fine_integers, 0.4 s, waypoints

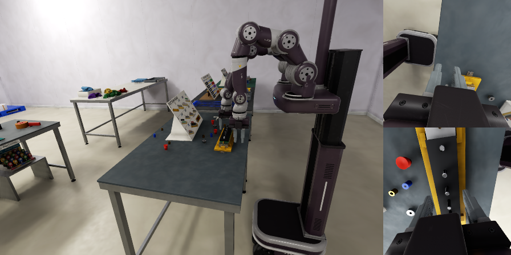R 423 10 84, 1 0 -100, -100 -6 0, 64. L 322 262 121, 0 0 -100, 100 0 0, 25. Base. Camera 244 1209 569, 31 -88 -36, -95 -30 -7
42327,1021,8357,-22880,21500,-82,6385,32165,26152,12084,22204,22192,-57,2508,0,0,0

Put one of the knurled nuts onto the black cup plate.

44334,-2339,10236,-28190,13764,-65,4484,32156,26126,12104,22204,22191,-30,2508,-1,0,2
